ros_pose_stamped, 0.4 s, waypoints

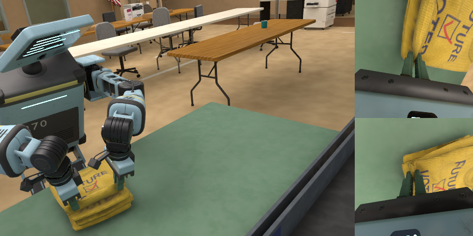R 598 -87 893, -21 14 -97, -97 6 22, 6. L 608 54 894, -23 -8 -97, -97 7 22, 7. Base. Camera 1374 -231 1453, -75 52 -41, 61 79 -10
right_pose: {position: {x: 0.5984, y: -0.0867, z: 0.8932}, orientation: {x: 0.676, y: -0.726, z: -0.121, w: 0.030}}
right_gripper: {position: 0.0064}
left_pose: {position: {x: 0.6080, y: 0.0541, z: 0.8943}, orientation: {x: 0.682, y: -0.721, z: -0.050, w: 0.110}}
left_gripper: {position: 0.0072}
base: {forward: 0.0000, left: 0.0000, turn_left: 0.000}

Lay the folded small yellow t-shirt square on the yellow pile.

right_pose: {position: {x: 0.6026, y: -0.0863, z: 0.8918}, orientation: {x: 0.676, y: -0.726, z: -0.122, w: 0.034}}
right_gripper: {position: 0.0042}
left_pose: {position: {x: 0.6119, y: 0.0536, z: 0.8930}, orientation: {x: 0.682, y: -0.721, z: -0.052, w: 0.114}}
left_gripper: {position: 0.0048}
